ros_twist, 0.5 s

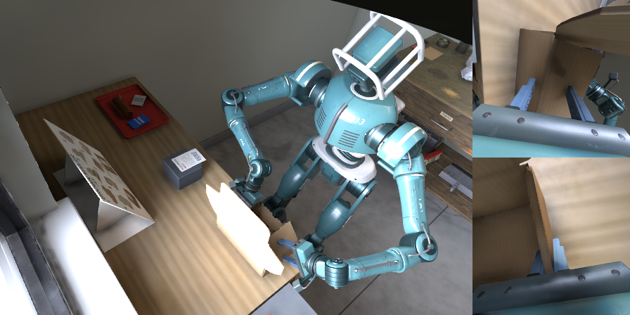R 511 -51 872, 40 0 -92, 2 -100 1, 9. L 514 191 948, 2 -79 -62, 2 -62 79, 56. Base. Camera 1053 438 1957, -48 -47 -74, -77 62 11

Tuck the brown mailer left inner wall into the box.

right_twist: {linear: {x: 0.000, y: 0.000, z: 0.000}, angular: {x: 0.00, y: 0.00, z: 0.00}}
right_gripper: {position: 0.000}
left_twist: {linear: {x: -0.002, y: -0.025, z: -0.037}, angular: {x: 1.10, y: -0.13, z: 0.05}}
left_gripper: {position: 0.056}
cmd_vel: {linear: {x: 0.000, y: 0.000}, angular: {z: 0.000}}
